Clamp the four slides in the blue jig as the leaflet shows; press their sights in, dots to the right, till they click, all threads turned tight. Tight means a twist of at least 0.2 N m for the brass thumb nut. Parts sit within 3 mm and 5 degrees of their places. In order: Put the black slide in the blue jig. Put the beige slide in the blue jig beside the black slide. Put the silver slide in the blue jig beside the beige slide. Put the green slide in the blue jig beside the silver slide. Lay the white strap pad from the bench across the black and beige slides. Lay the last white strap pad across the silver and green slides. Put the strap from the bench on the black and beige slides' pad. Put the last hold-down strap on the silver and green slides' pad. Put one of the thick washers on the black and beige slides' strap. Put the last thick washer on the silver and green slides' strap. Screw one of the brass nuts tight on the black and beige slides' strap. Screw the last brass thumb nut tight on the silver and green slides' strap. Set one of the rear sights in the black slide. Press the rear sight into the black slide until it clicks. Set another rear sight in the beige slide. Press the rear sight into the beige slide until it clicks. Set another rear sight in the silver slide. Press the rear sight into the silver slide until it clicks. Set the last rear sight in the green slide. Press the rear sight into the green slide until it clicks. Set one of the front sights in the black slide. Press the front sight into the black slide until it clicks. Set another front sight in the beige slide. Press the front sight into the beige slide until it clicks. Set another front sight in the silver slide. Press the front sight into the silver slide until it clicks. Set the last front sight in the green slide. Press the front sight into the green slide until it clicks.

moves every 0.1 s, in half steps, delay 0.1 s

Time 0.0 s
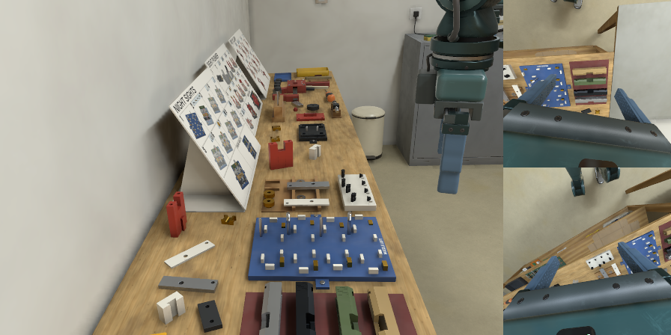C524 R614545477501600500463501407110e671503525 L557560376500600501464501407110e613501325

hold
B504499501
B514498502
B527496503
B540495505
B551493507
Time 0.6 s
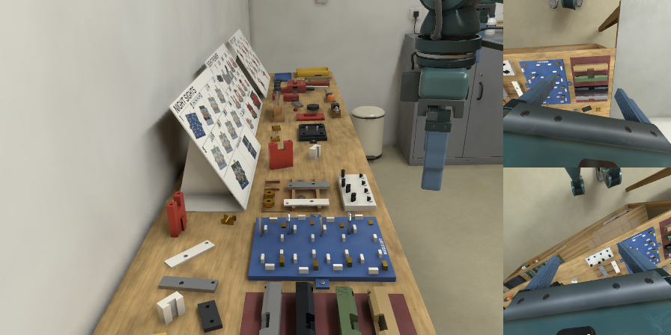C524 R605545481500600501464501407110e661503530 L549559380500600501465501406110e605501330

B558492508
B561491508
B561492508
B558492507
B551493507
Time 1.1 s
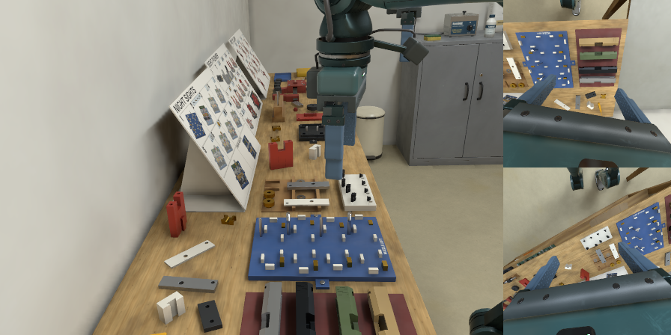C524 R572546495501600500467501406110e629503544 L518560392500600501468501405110e579501342

B541494506
B529496504
B515498502
hold
hold
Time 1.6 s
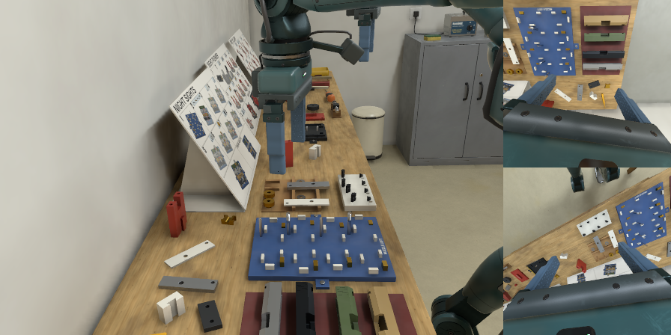C524 R562545499501600500468501405110e615503550 L509560396500600501469501405110e568501348

hold
hold
hold
hold
hold
hold
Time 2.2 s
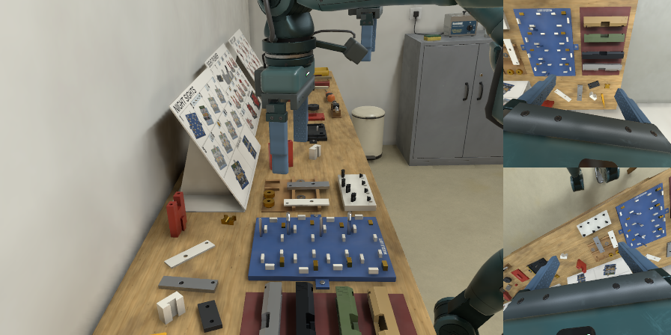C524 R562545499501600500468501405110e616503550 L510560395500600501469501405110e568501347

L498504498500500502500
L493508495501502504500
L490512491501504508500
L486516490504504510500
L482520487504506513500
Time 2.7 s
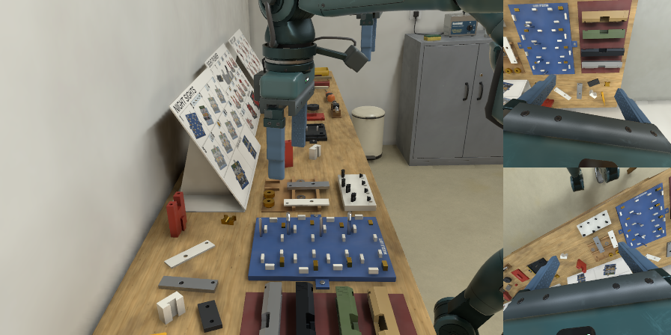C524 R562545499501600500468501405110e616503550 L508562394495600502467500406110e569503345

L479526485503510518500
L477530486505512519500
L475532486506512523500
L474532488506516525500e517522467
L474532492509520529500e519526466
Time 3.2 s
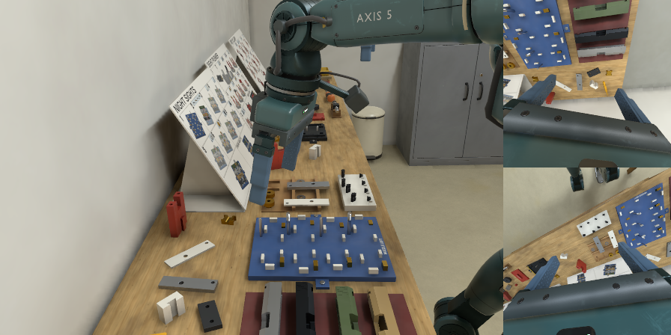C524 R562545499501600500468501405110e616503550 L501570390476597508457497410110e572509337

L475532498510524533500e520534462
L477528506510528535500e522540460
L480522512511532539500e523542459
L483512519512536545500e527546459
L484496527509540551500e530548460
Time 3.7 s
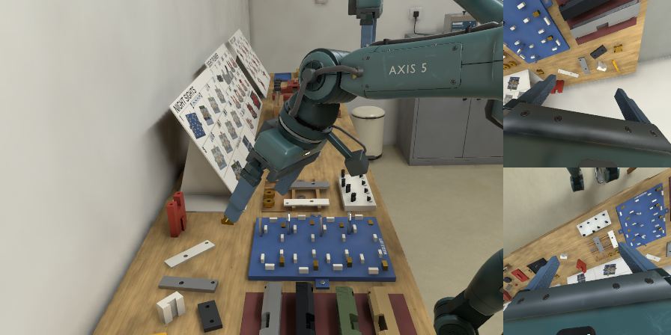C524 R562545499501600500468501405110e616502550 L495577392449582526437485424110e578519327

L485480531506544560500e530550464
L485460533499548567500e533548466
L487442529492550574500e530544473
L488430522483548580500e528538477
L491426518477544581500e523534482
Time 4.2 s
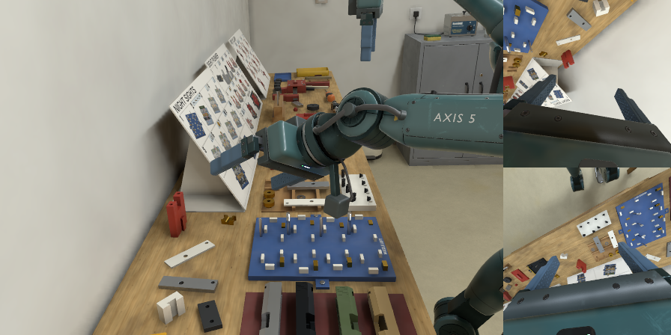C524 R562545499501600500468501405110e616503550 L491565399426543551434438457110e586531319

L499426516471540582500e518532487
L507428517468538583500
L518436523464538583500
L532446531462538584500
L543456537462538586500
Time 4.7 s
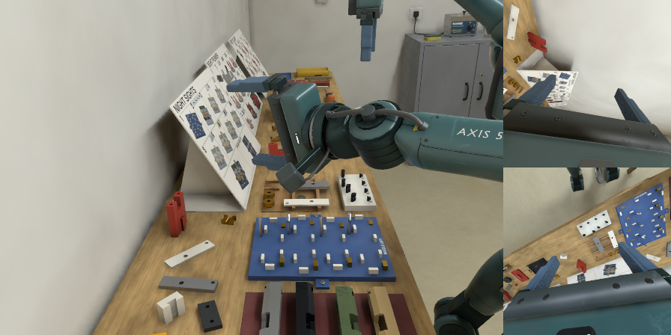C524 R562545499501600500468501405110e616503550 L495548405430507571491400501110e590538316

L554466543462540586500
L563482548460540586500
L571498549458542588500
L577510548460544588500
Re500502500 L579524545460544586500e485526507
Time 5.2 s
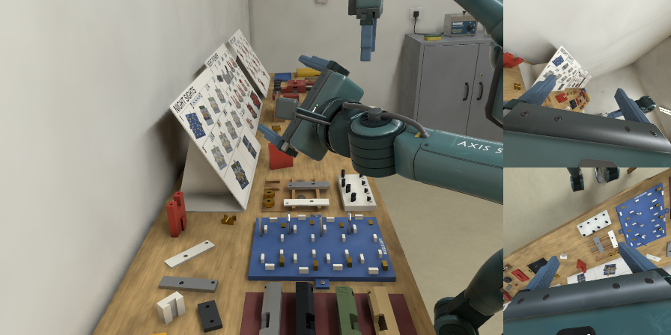C524 R562545499501600500468501405110e616503550 L512544418464495593570433524110e588546317

L580538543462546584500e481518507
L586552542457552593500e475514510
L578564531458552586500e473512511
L566570515461550578500e474508513
L558574504462552575500e474504513
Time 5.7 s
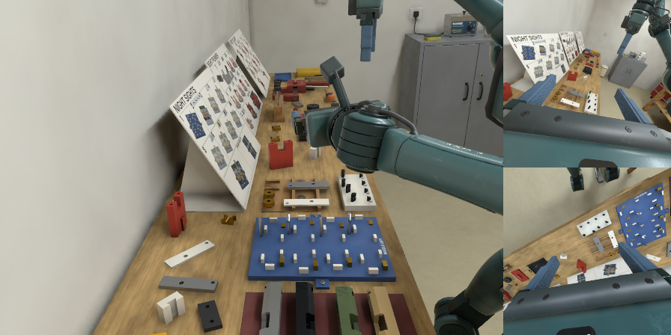C524 R562546499501600500468501405110e616503550 L532558427503520598600507495110e582550319

L546576496461552570500e474500513
L534576486461552566500e472496515
L524576476462552561500e472490515
L512572465461552557500e474488515
L501564457460548553500e478490514
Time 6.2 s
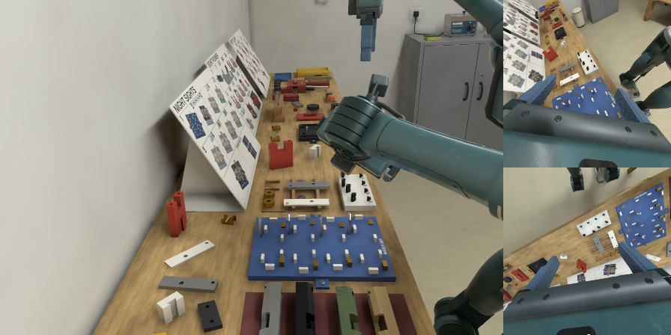C524 R562545499501600500468501405110e616503550 L541578423523561576566548441110e576548323

L492556453461546547500e480490512
L487548449462544541500e480486512
L479538447462540537500e482484511
Re502498500 L475530448463536533500e486482511
L475522448465534530500e488484510
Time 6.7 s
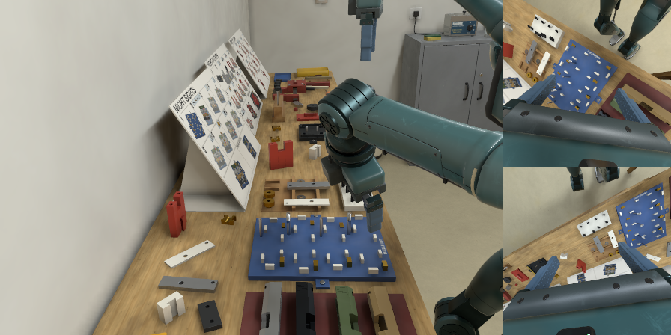C524 R562546499501600500468501405110e616502550 L536591408516592536514534407110e571544326

L473514450468530526500e490484510
L473508452469526522500e491484508
L474502456472522517500e493482507
L477500461476518514500e493484507
L480496469480514512500e495488505
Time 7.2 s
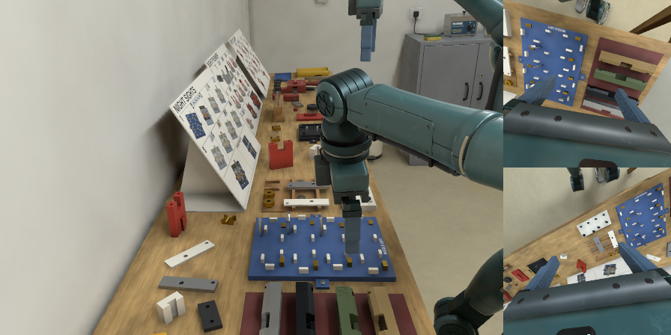C524 R562545499501600500468501405110e616503550 L530592396505599509489509401110e569540328

L485496474483512509500e495492505
L488498480487508508500e498494502
L492498487491506506500
L497498494
hold
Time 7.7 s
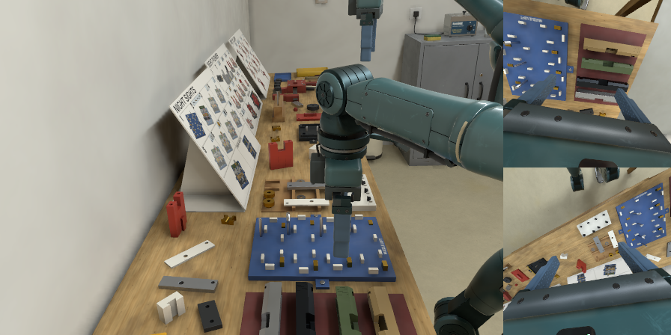C524 R562545499501600500468501405110e616502550 L527591392500600500483500401110e568539329

hold
L495500493500480500460
L487500484500458500460
L478500475500432500460
L470500467500410500460
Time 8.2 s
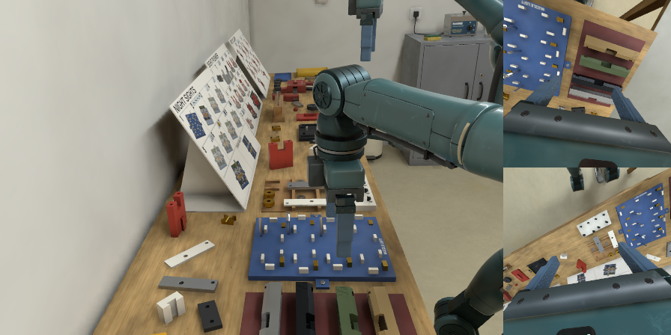C524 R562545499501600500468501405110e616502550 L525591389500600500512500401088e569539328

L467500463500396500460
L467500461500392500462
L467500461500392500500e506494497
L467502461500394500500
L470516467500408500500
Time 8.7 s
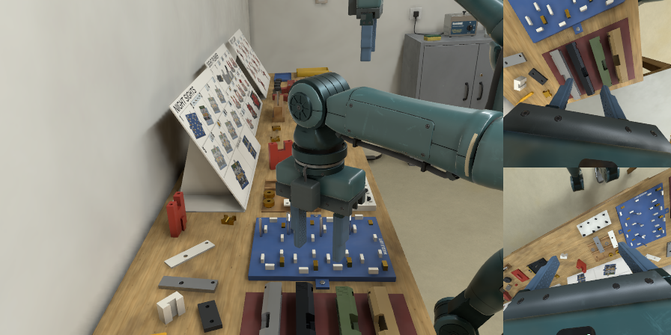C524 R562545499501600500468501405110e616502550 L516591378500600500589500455043e571539327

L475536472500424500500
L485554482500452500500
L495566493500478500500
L500570498
L498570500
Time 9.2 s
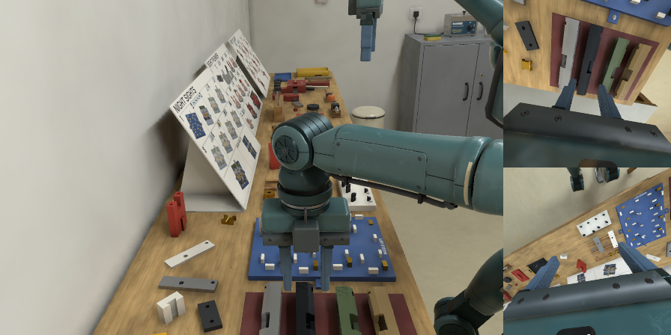C524 R562545499501600500468501405110e616502550 L513606374501600500600499492041e570543327

L500562500500500502500
L500550500
L502526500
L500508500
hold
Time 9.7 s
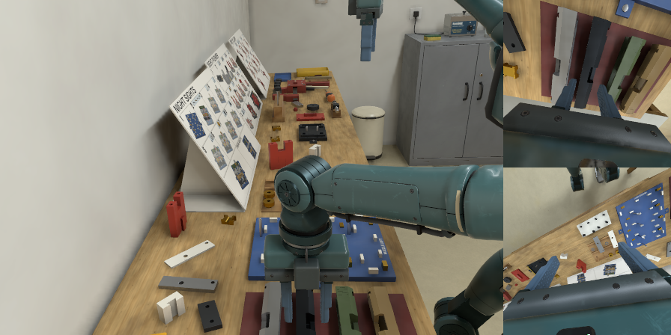C524 R562545499501600500468501405110e616502550 L513616374500600500600500492041e570545327

hold
L498514500
L496528501
L498540500
L500544500
L502538500e491502506
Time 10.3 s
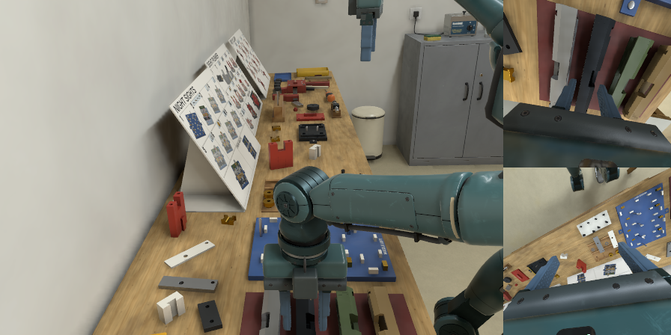C524 R562545499501600500468501405110e616502550 L512623374500600500600500492041e568547328

L500526500
L498512500
hold
hold
L500500500500500500460
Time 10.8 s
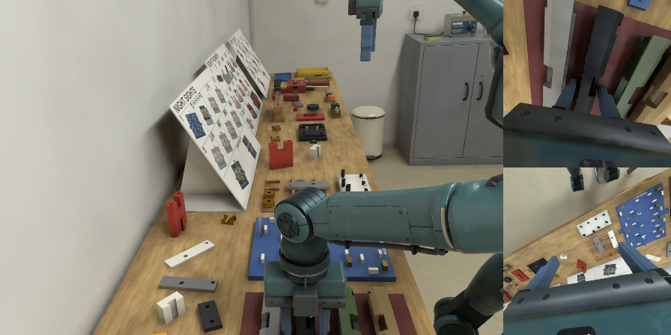C524 R562545499501600500468501405110e616502550 L512628374500600500600500492041e567547329

hold
hold
hold
hold
hold
L500476500
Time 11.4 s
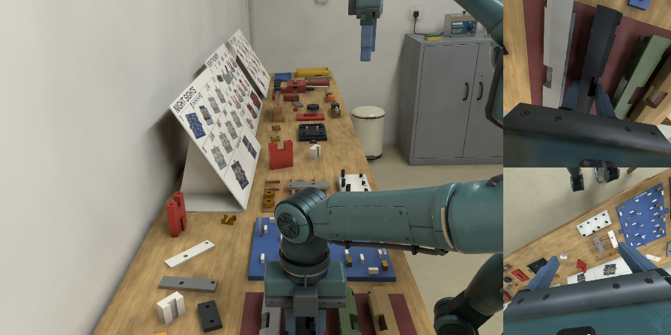C524 R562545499501600500468501405110e616502550 L512628374500600500600500492029e567547329

L500452502
L506424511
L519410525
L535418551
L551440574498500500500
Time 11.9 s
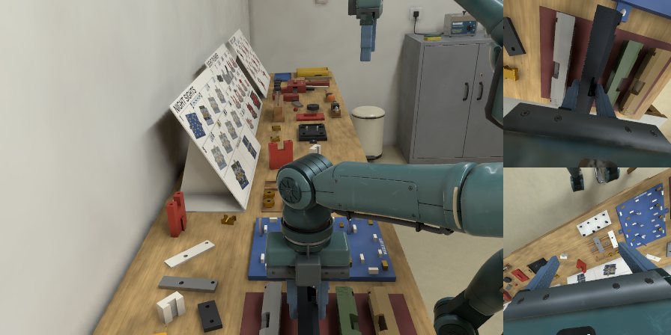C524 R562545499501600500468501405110e616502550 L515611378500600500600500492029e569543327

L565468594
L572488603e463486535
L575498607500500498500e453486547
L575498607e447484560
L575502605500502498500
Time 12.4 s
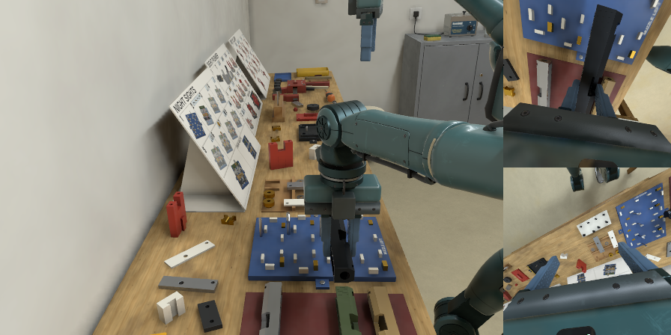C524 R562545499501600501468501405110e616502550 L534605407500600498600500492029e559540338

L570502600500502500500
L560512587500500500500
L548524569
L530542544
L516554524
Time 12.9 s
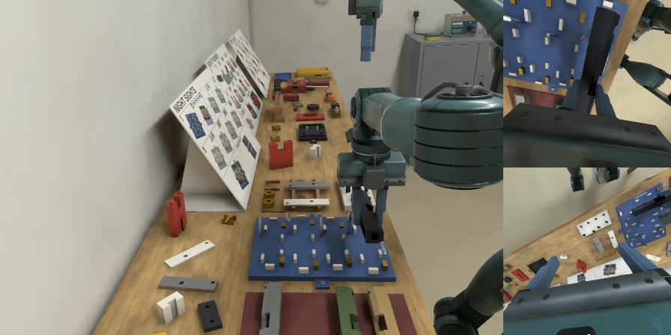C524 R562545499501600500468501405110e616502550 L549611428500600497600500492029e547541356

L506552509
L500542502
L500524500500500500500
L500508500
hold
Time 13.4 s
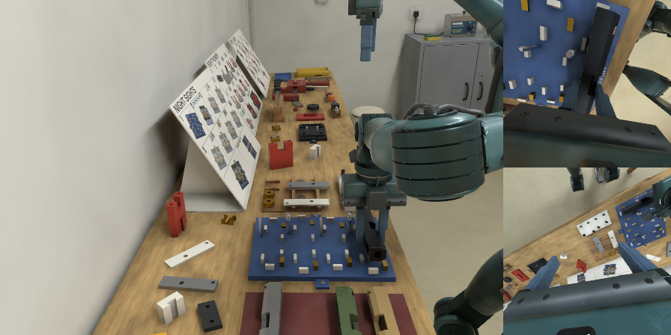C524 R562545499501600500468501405110e616503550 L549621429500600497600500492029e546546358

hold
L502496500510500500500
L502496500516500499500
L502498500514500500500
L500498500506500499500
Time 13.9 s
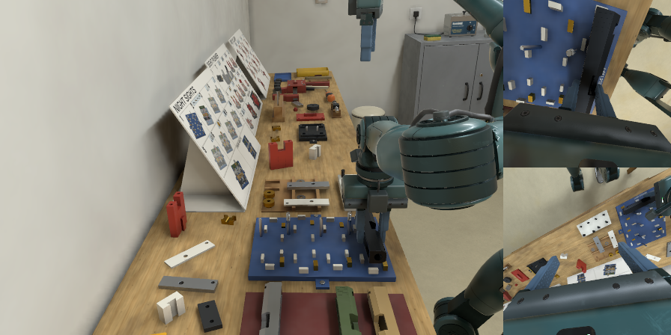C524 R562545499501600500468501405110e616503550 L549620429500600505600500492029e548547353

hold
hold
L502508500
L502516502e497500507
L501512504
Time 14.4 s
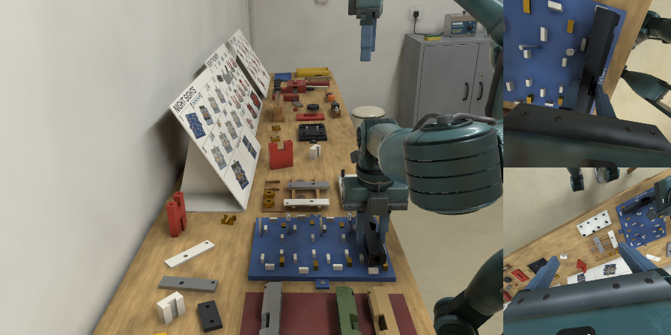C524 R562545499501600500468501405110e616502550 L550622429500600505600500492029e548547354

L499502506
L501502504504500499500
L500504502506500499500
L498508502
L496510503506500499500
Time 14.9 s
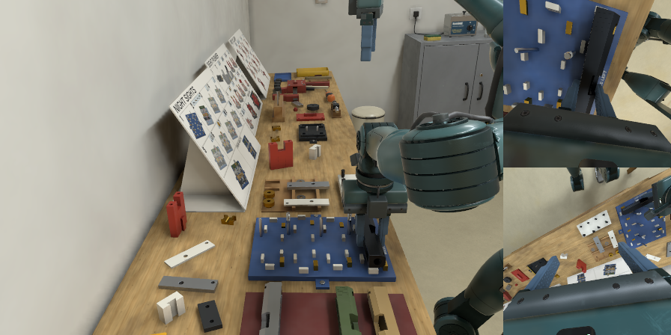C524 R562545499501600500468501405110e616502550 L549623430500600506600500492029e548547354

L498512500
L498512500
L500514500
hold
hold
